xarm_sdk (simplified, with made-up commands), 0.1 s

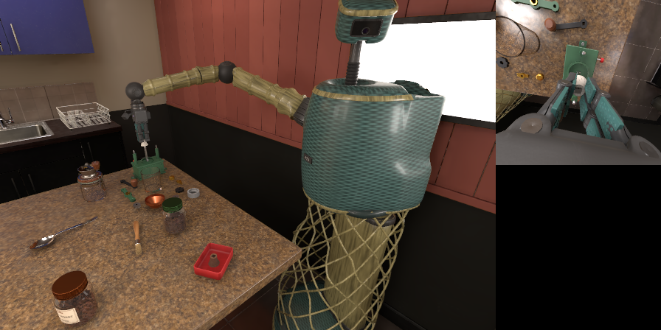R 827 -555 204, 0 1 -100, 29 -96 0, 18. Base. Camera 730 838 637, -29 -86 -41, -95 32 0
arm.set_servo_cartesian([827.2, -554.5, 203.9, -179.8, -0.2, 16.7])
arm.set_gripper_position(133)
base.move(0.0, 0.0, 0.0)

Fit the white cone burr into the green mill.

arm.set_servo_cartesian([827.7, -555.7, 183.4, -179.7, -0.3, 16.7])
arm.set_gripper_position(0)
